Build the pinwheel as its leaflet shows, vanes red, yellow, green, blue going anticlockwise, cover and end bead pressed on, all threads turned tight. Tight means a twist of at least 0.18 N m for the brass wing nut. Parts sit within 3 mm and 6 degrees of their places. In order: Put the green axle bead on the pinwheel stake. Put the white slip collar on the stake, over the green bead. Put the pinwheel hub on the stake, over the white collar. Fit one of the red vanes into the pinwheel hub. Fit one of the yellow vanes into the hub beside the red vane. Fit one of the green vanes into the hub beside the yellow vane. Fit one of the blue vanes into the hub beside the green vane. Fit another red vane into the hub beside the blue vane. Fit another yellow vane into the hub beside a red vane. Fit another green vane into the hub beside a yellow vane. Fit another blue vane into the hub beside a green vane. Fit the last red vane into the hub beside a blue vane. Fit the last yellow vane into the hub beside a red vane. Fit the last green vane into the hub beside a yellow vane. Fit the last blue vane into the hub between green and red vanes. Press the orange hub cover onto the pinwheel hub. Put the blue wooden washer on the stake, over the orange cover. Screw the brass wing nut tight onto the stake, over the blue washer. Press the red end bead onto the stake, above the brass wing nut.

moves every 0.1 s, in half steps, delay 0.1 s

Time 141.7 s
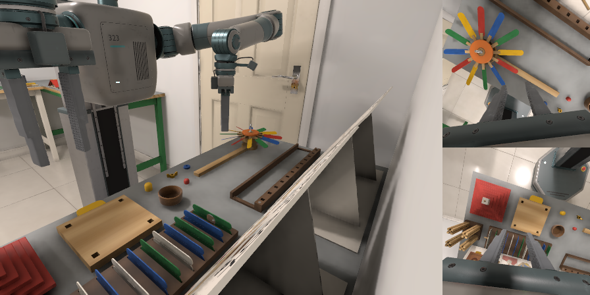C523 R443541331500600500549500587050e360482312 L503566439501600501502501400046e548480508

L371540401
L384552410
L412562435
L447562463
L476546485
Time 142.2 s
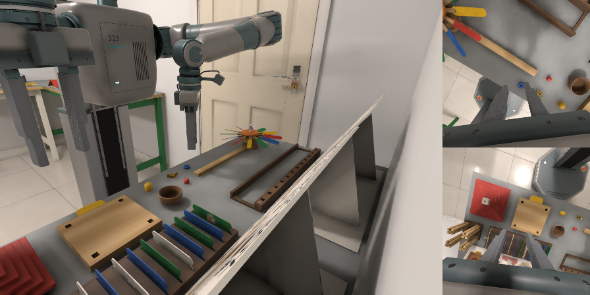C523 R442541330500600500549500587050e360482312 L479575419500600501503501400040e539487474

hold
hold
hold
hold
hold
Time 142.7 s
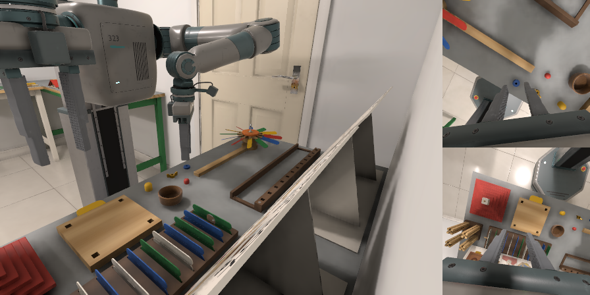C523 R443541331500600500549500587050e360482312 L476581417500600500503500400040e538491470

L500520503
L500540503
L500556503
L499554501
L499538501
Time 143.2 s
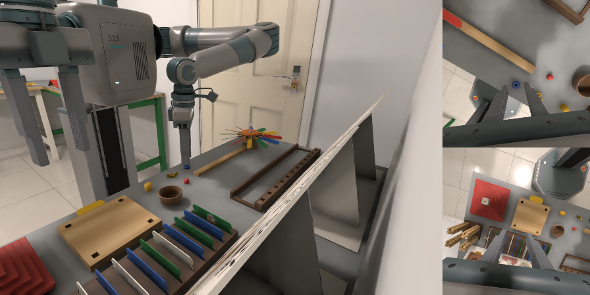C523 R443541331500600500549500587050e360482312 L476586417500600500503500400040e538495470

L497520503e497508494
Le500498497
L499500504499500499460
L500498503
hold
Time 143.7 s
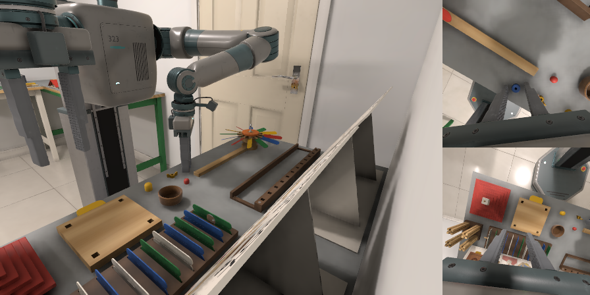C523 R442541331500600500549500587050e360482312 L476591417500600500503500400036e537498469

hold
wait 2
L500470503
L506440508
L527408526
L553396551
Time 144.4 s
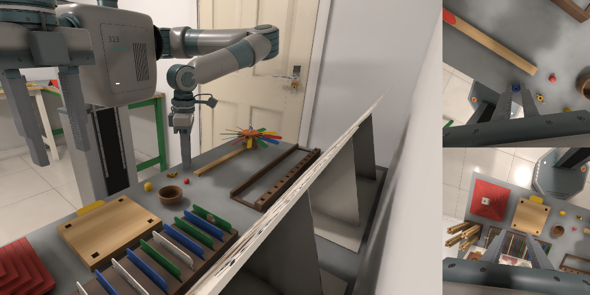C523 R443541331500600500549500587050e360482312 L476587417501600500503500400021e538495470

L585408579e549428628
L608430598
L621450608501500501500
L627460614
L627462614e523478686
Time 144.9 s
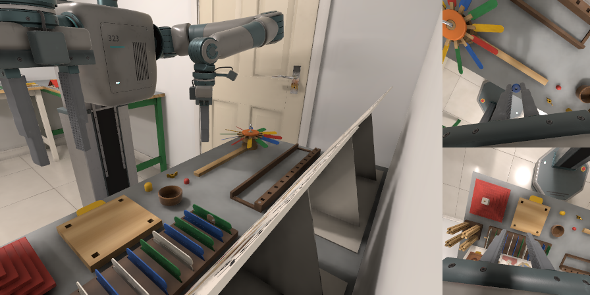C523 R443541331500600500549500587050e360482312 L493571432500600499503499400021e546483495

L625462615e511480688
L625462615e496484680
L618466611e488492669
L598484589e485502628
L569504564
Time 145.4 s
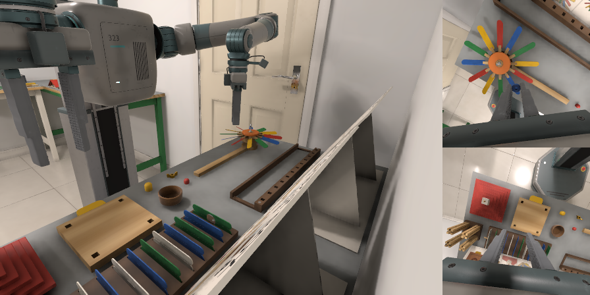C523 R442541331500600500549500587050e360482312 L518563454500600499503500400021e548480533

L539512537
hold
hold
L500500503
hold
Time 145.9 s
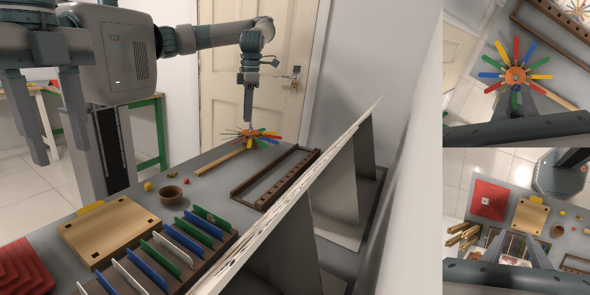C523 R443541331500600500549500587050e360482312 L527564463500600500503500400021e546481544

hold
L509502503
L518506501
L523508502
L520508502
L511508503
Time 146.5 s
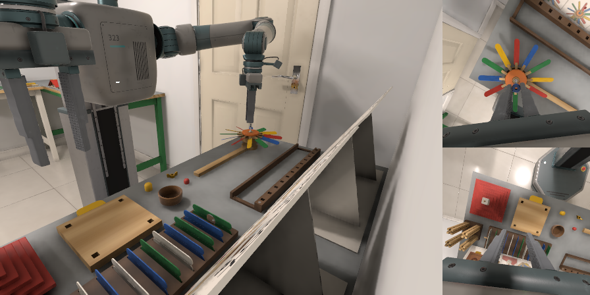C523 R443541331500600500549500587050e360482312 L530565463500600500503500400021e546482544

L506508503
L501510501
L500510503
L499508501
hold
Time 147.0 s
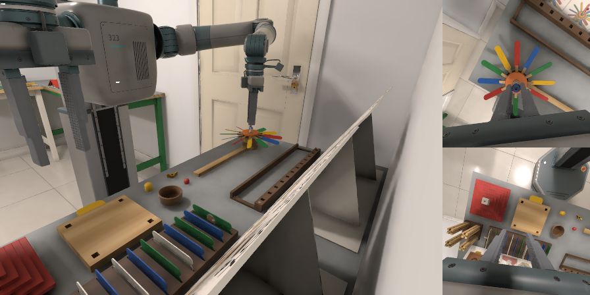C523 R443541331500600500549500587050e360482312 L531567463500600500503500400021e546483545

hold
hold
L499514501
L500528503
L500538503
L500534503
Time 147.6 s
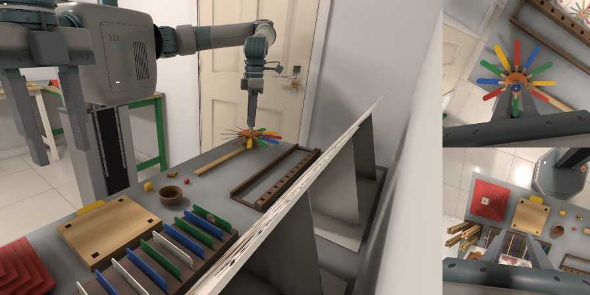C523 R442541331500600500549500587050e360482312 L531570463500600500503500400021e547485544

L499522501
hold
hold
hold
hold
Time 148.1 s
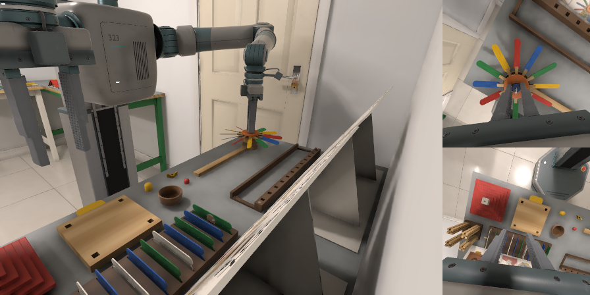C523 R443541331500600500549500587050e360482312 L531574463500600500503500400021e547488544

L499498501500500500510
hold
hold
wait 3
L500486503
L500462503
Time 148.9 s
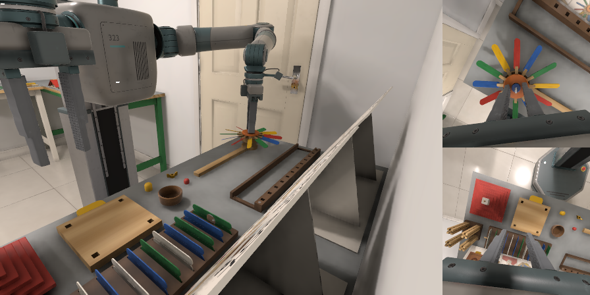C523 R443541331500600500549500587050e360482312 L531574463500600500503500400031e547488544

L491436495500510500500e497462497
L476416479500528500500e498448479
L450426457500556500500e503452442
L425458434500586500500e510470406
L405492414500608500500e513490374
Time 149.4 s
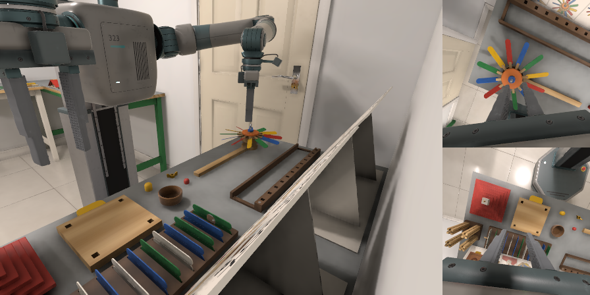C523 R443541331500600500549500587050e360482312 L527562459500600500484500401031e547481541

L396512406500620500500e511504358
L392518404499622501500e504512351
L391520403499624501500e497514350
L392520404499624501500e486518345
L392520404499624501500e479520349
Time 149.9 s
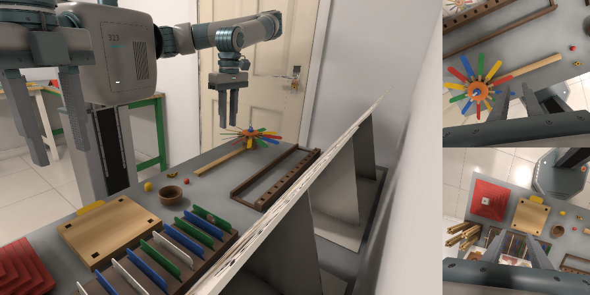C523 R443541331500600500549500587050e360482312 L506564439501600500416501446031e548480514

L392520404499624501500e467524346
L392520404499624501500e459524349
L392520404499624501500e449526351
L392520404499624501500e444522360
L394526406499622501503
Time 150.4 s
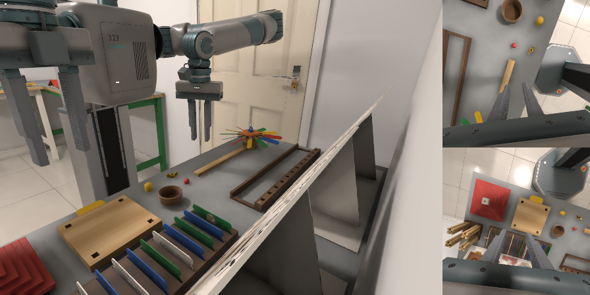C523 R443541331500600500549500587050e360482312 L485568419500600501405500530031e542484482

L398538410499618501500
L415552427499598501500
L444560452499566501500
L471552475497534500500
L489534492497514500500
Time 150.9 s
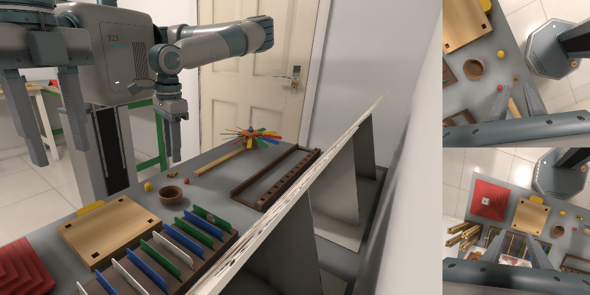C523 R442541331500600500549500587050e360482312 L468578403500600501445499584034e530491458

hold
hold
hold
hold
L500518503
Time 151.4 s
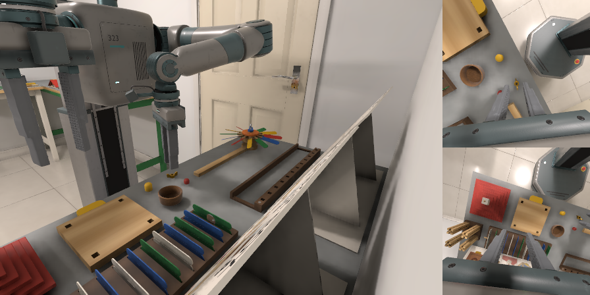C523 R442541331500600500549500587050e360482312 L467581402500600500448500586034e529494456

L499540504
L497554503
L497554503
L499536501
hold
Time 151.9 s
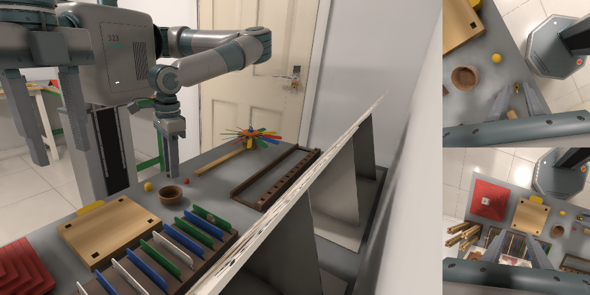C523 R443541331500600500549500587050e360482312 L467589402500600500448500586034e529499456

hold
L500500503500500500466
hold
hold
hold
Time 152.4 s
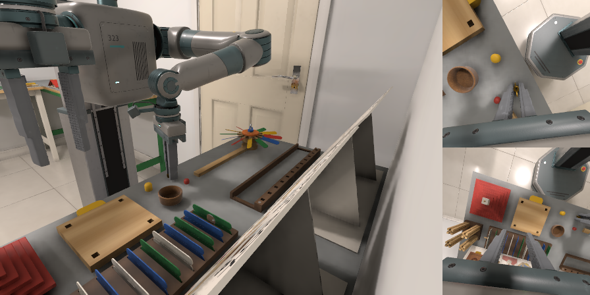C523 R443541331500600500549500587050e360482312 L467591402500600500448500586014e529501456

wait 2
L500472503
R502498507500502500500 L504444507500494500500
R512504522500512500500 L522412526500472500500
R526512548500528500500 L545400549500446500500e538430559
R547524581500548500500 L572412575500414500500e556436592
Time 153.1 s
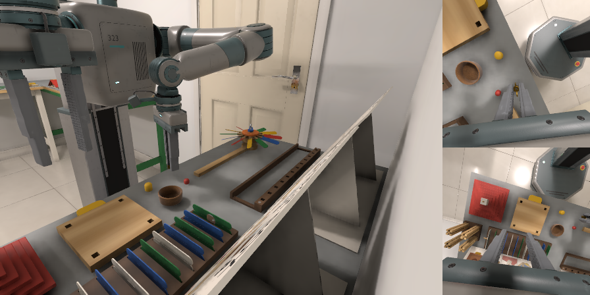C523 R443542332500600500552500585050e361481312 L469582404500600500442500581014e530496457

R563532608500566500497 L592436594500394500500e566448622
R573540626500578500500e627460495 L601458606500380500500
R578542633501582499500e643460501 L605468610500376500500
R579542634501586499500e657460510 L604470608503374500500
R579544637501586499500e666464518 L604472608503374500500
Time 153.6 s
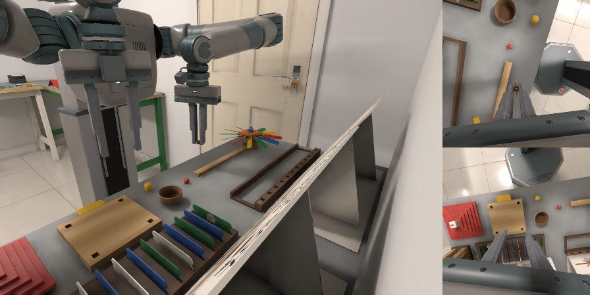C523 R457549354499600499586501552047e381474311 L488570423500600499402500518014e542486482

R579544640501586499500e676472531 L604474608503372500500
R580544638501586499500e680482543 L605474610501372499500
R580542638501586499500e679488556 L605472610500372500500
R580542638503586497497e675494569 L604472611500374500500
R580544638501586496500 L604472608501374499500
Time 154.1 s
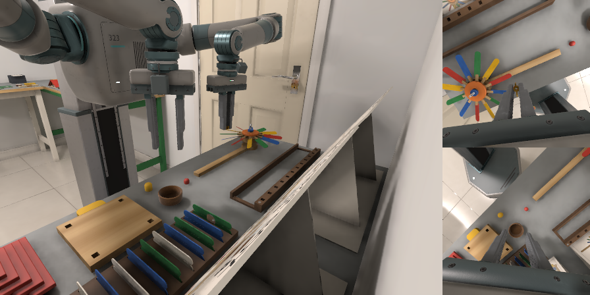C523 R473558381499600499600501494045e417468318 L509565444499600500425499434014e549482514

R579550634501584496500 L600476604501380499500
R570568620501576499500 L579492585501402499500
R559584601501564499500e625552575 L556508560501430499500
R540588569501544499500e590556556 L530514532501460499500
R522578538503526497500
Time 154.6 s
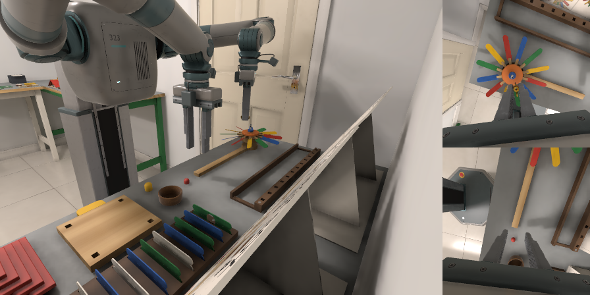C523 R487571406499600499583500444044e449471335 L526563462500600499485499401014e547482543

R509552514 L501502504
hold
L497498500
hold
hold
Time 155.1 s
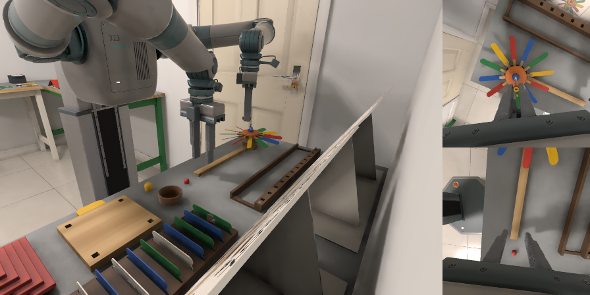C523 R489580409500600500578500438044e456478339 L527564463500600500490500400014e546483545

hold
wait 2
R496498496 L497496497
hold
hold
L496498499
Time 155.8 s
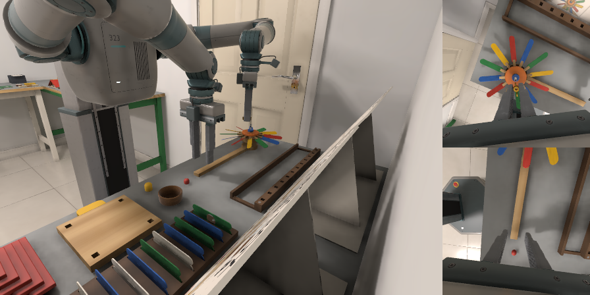C523 R489580409500600500578500438044e455478338 L527564463500600500490500400014e546483545

hold
hold
hold
R496512501500500500497 L507502498
R496528501500500500495 L518504498
R494542503 L523506497
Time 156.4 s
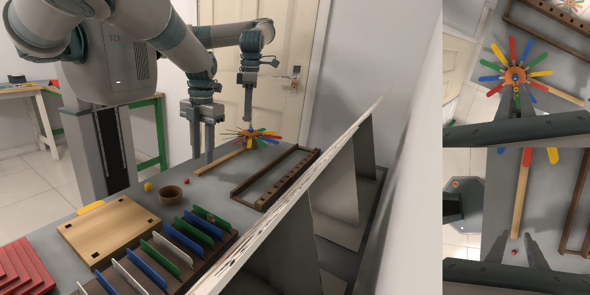C523 R489581409500600500578500438038e455478338 L528564463500600500490500400014e546483544

R496546501499500499497 L521508498
R494544503 L513508498
R494538503 L504508499
R496526501 L500510500
L497510500
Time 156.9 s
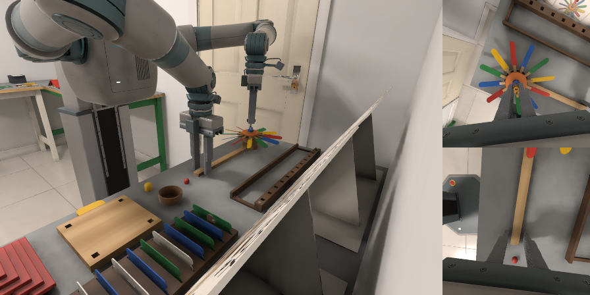C523 R488590409500600500578500438036e458485339 L531566463500600500490500400014e546484545

L497508500
hold
R497498500
hold
hold
R497498500500500500485 L499506499
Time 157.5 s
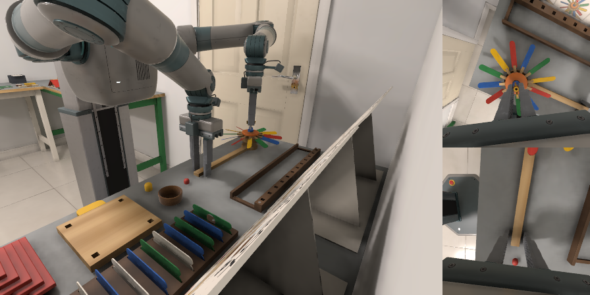C523 R488591409500600500578500438036e458487339 L531568463500600500490500400014e547485545

L499516499
L497522500
L497520500e503508497
L497512500
L497506500500508500500
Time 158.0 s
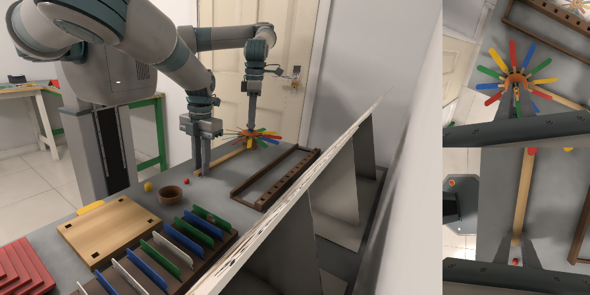C523 R488591409500600500578500438022e458486339 L531571463500600500490500400014e547487544

L497500500500542500500
L497500500500584500500
L497500500500616500500e500500494
R499498501500500500500e501494501 L497500500500632500500
L497500500500636500500
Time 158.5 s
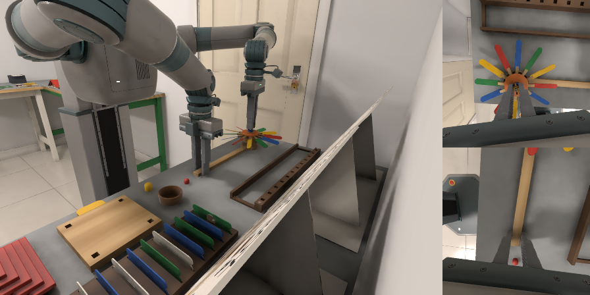C523 R488591409500600500578500438022e458486339 L531571463500600500448500415014e547487544

L497500500500638500500
L497500500500638500500
L497500500500638500500e501504499
L497500500500638500500
L497500500500638500500e500498494
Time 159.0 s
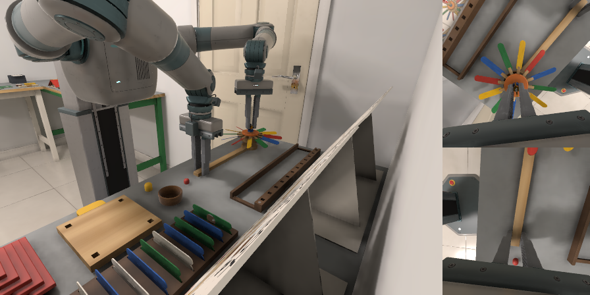C523 R488591409500600500578500438022e458485339 L531571463500600500400500494014e547487544

L497500500500638500500
L497500500500636500500
L499500501500636500500e500498497
L500500500500636500500
L500500500500638500500
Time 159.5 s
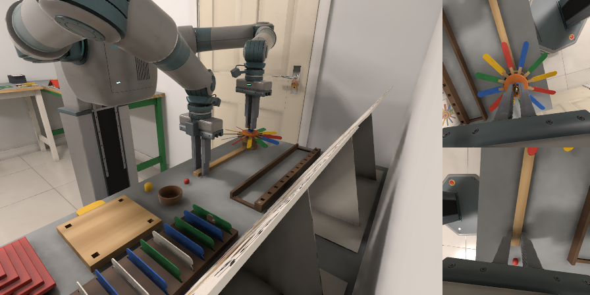C523 R488591409500600500578500438022e458486339 L531571463500600500438500579014e547487544

R499500499 L499500499500638500500
L499500499500638500500e501500499
L499500499500638500500
L499500499500638500500
L499500499500638500500e501502499
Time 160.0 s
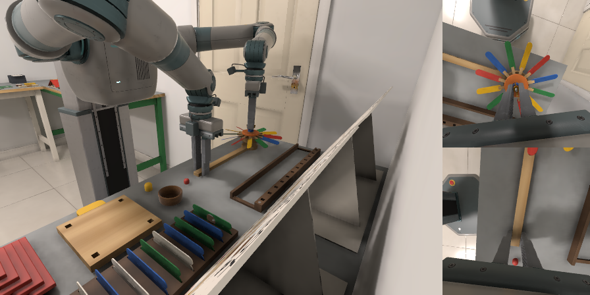C523 R488591409500600500578500438022e458486339 L531571463500600500530500596014e547486544

L499500499500638500500
L499500499500638500500
L499500499500638500500e500498494
L497500500500630500500
L497500500500594500500
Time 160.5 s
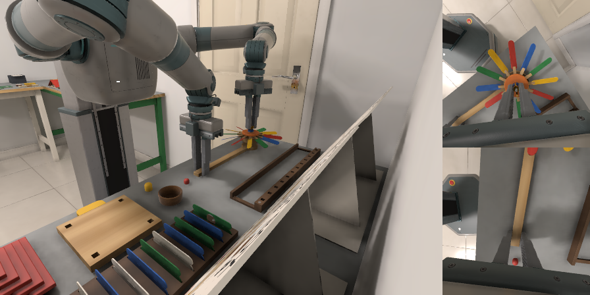C523 R488591409500600500578500438022e458486339 L531571463500600500595500530014e547487544

L497500500500552500500
hold
L497498497500506500500
hold
hold
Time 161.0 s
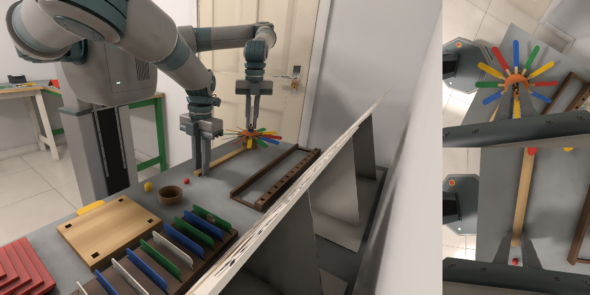C523 R488591409500600500578500438022e458486339 L531572463500600500600500498014e547486544

L496500499500454500528
L497500500500408500500e501502499
L497500500500370500500
L497498500500358500500
L497498500500354500500e500500497
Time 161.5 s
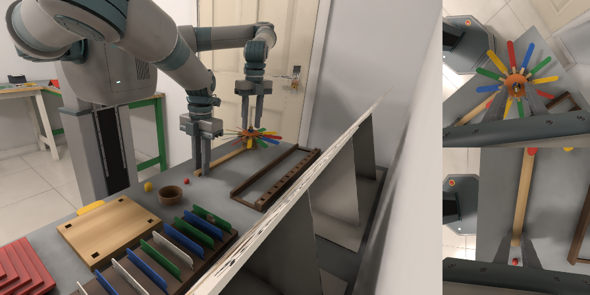C523 R488591409500600500578500438022e458486339 L531572463500600500589500545042e547486544

L497498500500354500500
L499496499500352500500
L497498500500352500500e500498494
L497498500500352500500
L497498500500352500500
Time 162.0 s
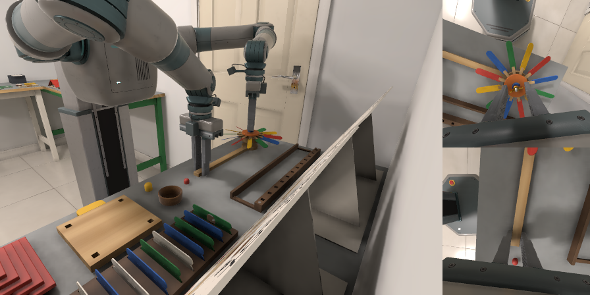C523 R488591409500600500578500438022e458486339 L531572463500600500507500600042e547487544

L497498500500352500500
L499498499500352500500e501500499
L499498499500352500500
L499498499500352500500
L497498500500352500500e500502494
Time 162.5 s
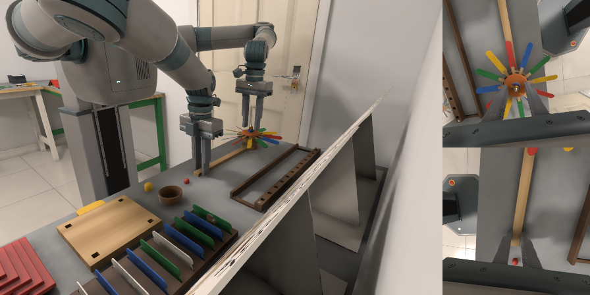C523 R488591409500600500578500438022e458485339 L531572462500600500418500557042e547487544

L499498501500360500500
L497498500500400500500
L497498500500452500475
L497498500500524500500
L497498500501584499500e501494493
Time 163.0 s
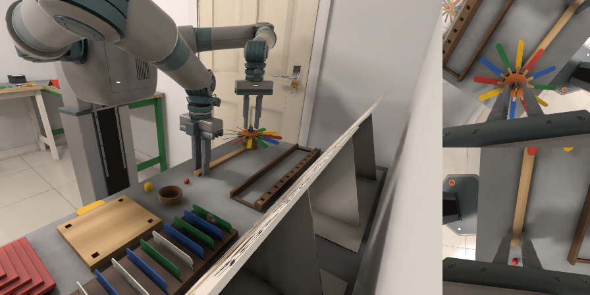C523 R488591409500600500578500438022e458486339 L531572463500600500401500488017e547487544

L497498500500624500500
L497498500500640500500
L497498500500646500500e500500497
L497498500500646500500
L497498500500648500497
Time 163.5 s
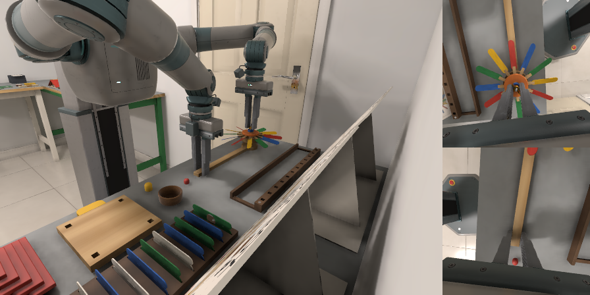C523 R488591409500600500578500438022e458486339 L531572463500600500426500567017e547487544

L497498500500648500496e501502499
L497498500500648500500
L497498500500648500503e501496499
L497498500500648500500
L499498499500648500500
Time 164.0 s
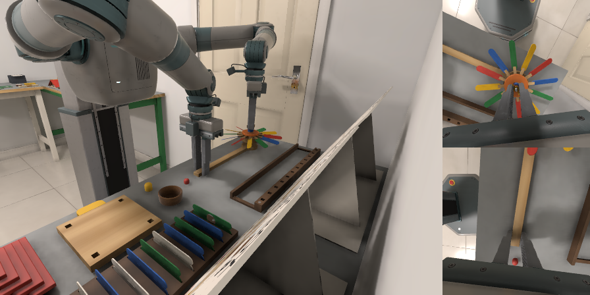C523 R488591409500600500578500438022e458486339 L531572463500600500520500598017e547487544

L499498499500648500497e501500499
L499498499500648500500
L497498500500648500500
L497498500500640500500e500498494
L497498500500602500500
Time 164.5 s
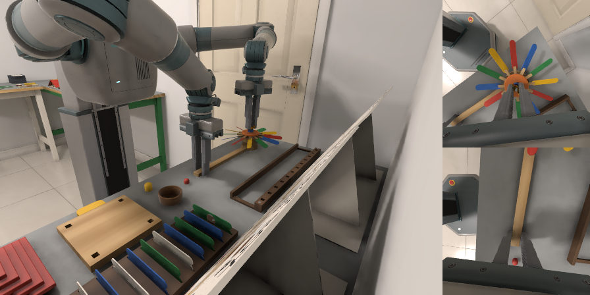C523 R488591409500600500578500438022e458486339 L531572463500600500595500532014e547487544

hold
L497498500500522500503
hold
hold
hold
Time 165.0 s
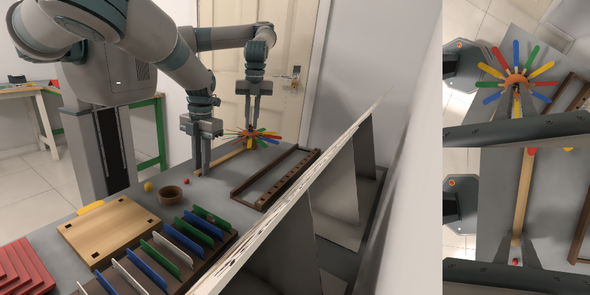C523 R488591409500600500578500438022e458486339 L531572463500600500600500498017e547486544

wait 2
L499498499499454499525
L499498499500408500500
L497498500500372500500e501502499
L497498500500358500500
L497498500501354499500
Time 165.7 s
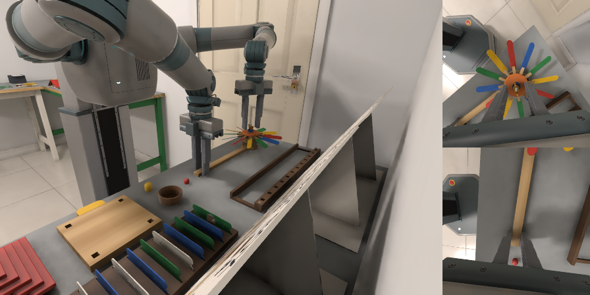C523 R488591409500600500578500438022e458486339 L531572463500600500589500545042e547487544

L497500500500352500500e500498494
L497498500500352500500
L499498499500352500500
L497498500500352500500
L497498500500352500500e500502494
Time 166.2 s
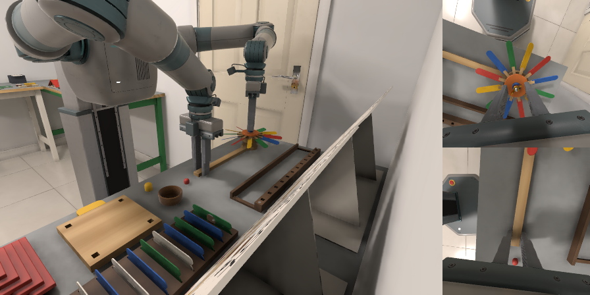C523 R488591409500600500578500438022e458486339 L531572463500600500507500600042e547486544

L497498500500352500500
L497498500500354500500
L497498500500354500500e501502499
L499498501500352500500
L497498500500352500500e500496494
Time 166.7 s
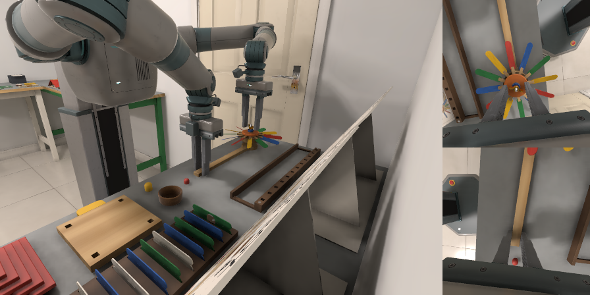C523 R488591409500600500578500438022e458486339 L531572463500600500418500557042e547487544

L497498500500360500500
L499498499500398500500
L499498499500450500474
L499498499500524500500
L497498500500584500500
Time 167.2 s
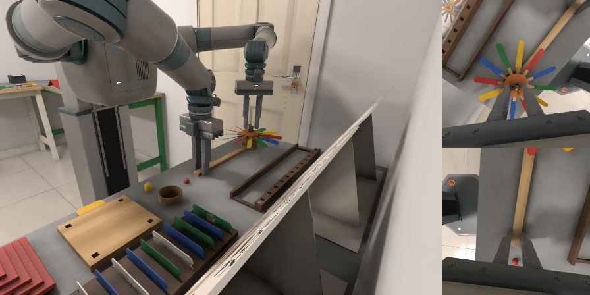C523 R488591409500600500578500438022e458486339 L531572463500600500401500488017e547487544

L497498500500624500500e501498499
L497498500500640500500
L497498500500646500500
L497498500499648499500e500502494
L497498500499648499500
